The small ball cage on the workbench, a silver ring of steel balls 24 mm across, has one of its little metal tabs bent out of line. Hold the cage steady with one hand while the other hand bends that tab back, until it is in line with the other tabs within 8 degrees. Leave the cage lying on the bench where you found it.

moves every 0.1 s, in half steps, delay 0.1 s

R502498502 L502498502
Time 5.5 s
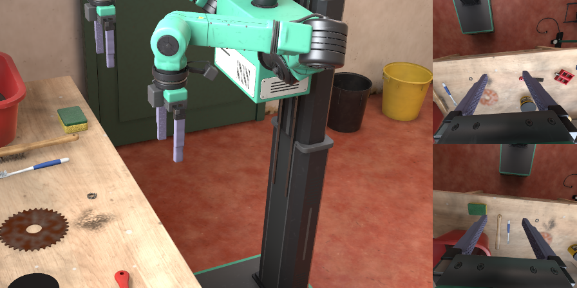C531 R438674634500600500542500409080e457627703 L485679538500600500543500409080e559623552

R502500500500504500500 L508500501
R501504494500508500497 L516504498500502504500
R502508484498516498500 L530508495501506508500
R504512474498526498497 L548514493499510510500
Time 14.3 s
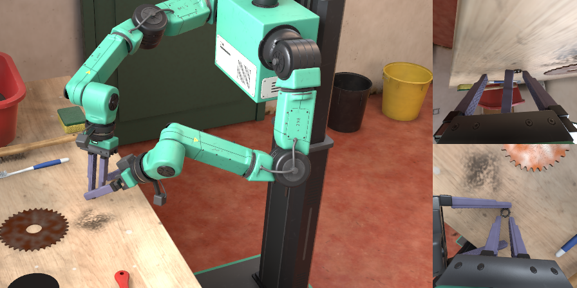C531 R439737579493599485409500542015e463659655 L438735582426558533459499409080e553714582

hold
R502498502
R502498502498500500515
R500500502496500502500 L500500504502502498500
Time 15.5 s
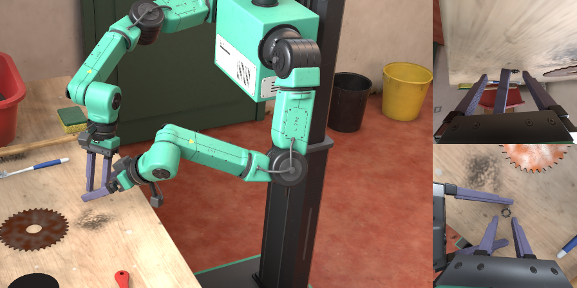C531 R439737579491598481409500542029e462657657 L437735581428559536457503410080e551713580

R503458508 L529466489
R507442511500500500504 L541454484
R511434515 L548444481
R514432519 L548442481
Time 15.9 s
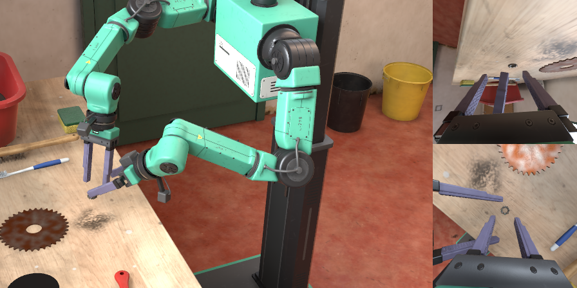C531 R439729580491598481409500542042e460652660 L443729578428559536457503410080e555712578

R512436525 L546444482
R512442525 L540448482
R512458521 L531462487
R509474515500500500500 L520476494
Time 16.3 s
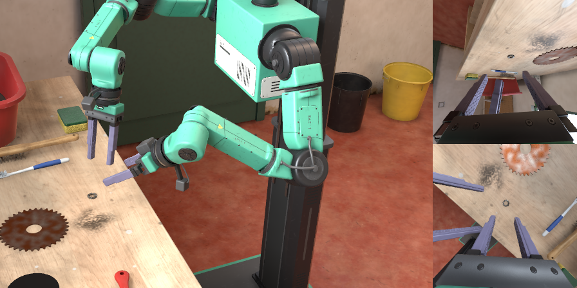C531 R441716584491598481409500542042e458642666 L453717573428559536457503410080e562709574

L510488499
hold
hold
hold
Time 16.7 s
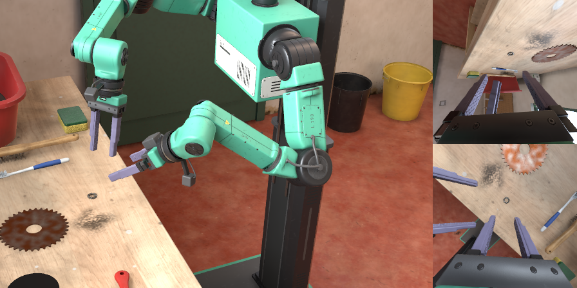C531 R443712586491598481409500542042e457640668 L455714572428559536457503410080e563709573

hold
hold
hold
hold
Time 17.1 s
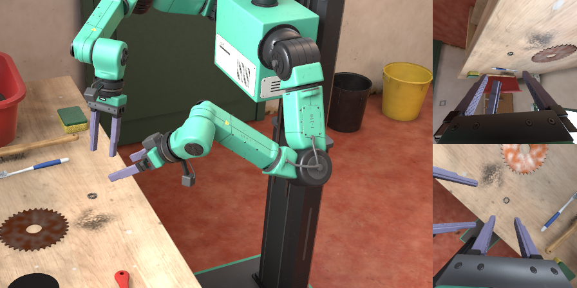C531 R443713586491598481409500542042e457640668 L455714572428559536457503410080e563709573

hold
hold
hold
hold
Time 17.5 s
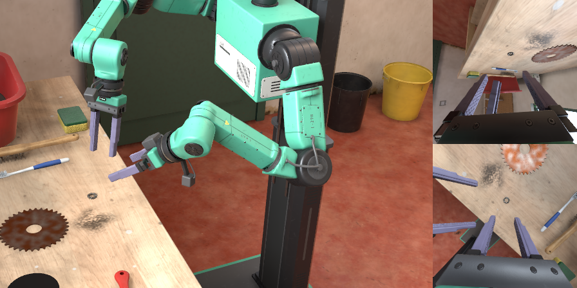C531 R442713586491598481409500542042e457640668 L455714572428559536457503410080e563709573

done
